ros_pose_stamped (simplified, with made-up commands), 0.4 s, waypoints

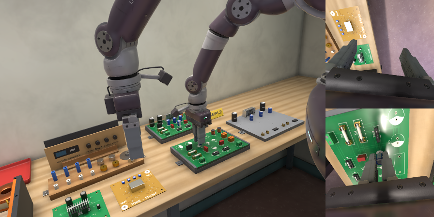R 477 -187 41, 0 0 -100, 82 -57 0, 14. L 494 179 235, 0 0 -100, -59 81 0, 94. Base. Camera 205 538 482, 47 -81 -36, -88 -46 -11
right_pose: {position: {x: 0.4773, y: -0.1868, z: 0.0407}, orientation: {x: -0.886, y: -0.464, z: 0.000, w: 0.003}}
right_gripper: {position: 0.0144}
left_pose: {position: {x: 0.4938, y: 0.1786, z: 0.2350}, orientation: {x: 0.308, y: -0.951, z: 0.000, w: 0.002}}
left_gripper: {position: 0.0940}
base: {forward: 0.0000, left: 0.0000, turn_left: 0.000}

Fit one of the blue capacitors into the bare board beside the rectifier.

right_pose: {position: {x: 0.4782, y: -0.1879, z: 0.0374}, orientation: {x: -0.886, y: -0.464, z: 0.000, w: 0.002}}
right_gripper: {position: 0.0004}
left_pose: {position: {x: 0.4937, y: 0.1785, z: 0.2351}, orientation: {x: 0.308, y: -0.951, z: 0.000, w: 0.002}}
base: {forward: 0.0001, left: 0.0000, turn_left: 0.000}
